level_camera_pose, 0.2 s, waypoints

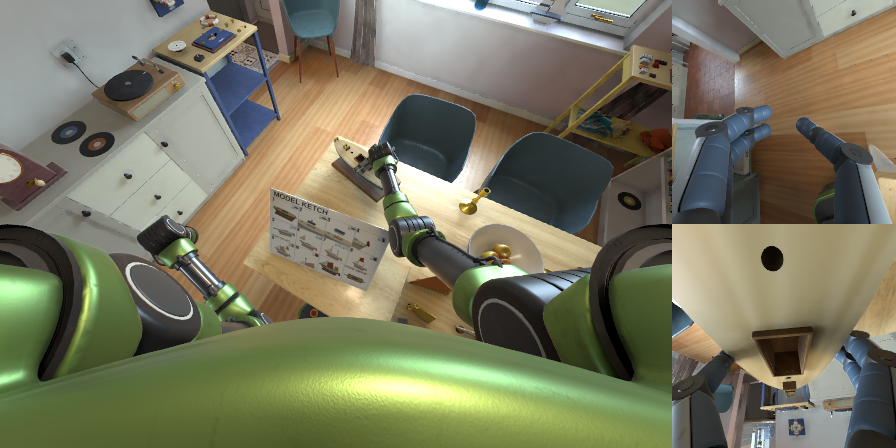R 138 822 662, -32 89 33, -72 0 -69, 103, tips 0 -60 146, 12 60 147, -12 62 147. L -552 726 222, -69 72 -9, 52 58 63, 27, tips 0 22 146, 12 -21 147, -12 -21 147. Base. Head 0 66. Camera 1731, 0 91 40, 100 0 0
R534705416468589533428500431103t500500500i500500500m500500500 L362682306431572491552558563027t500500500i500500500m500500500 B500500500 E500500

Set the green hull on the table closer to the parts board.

R535704415468588534428500431088t500538498i500468500m500467500 L362682305431572491552558563027i500499500m500499500
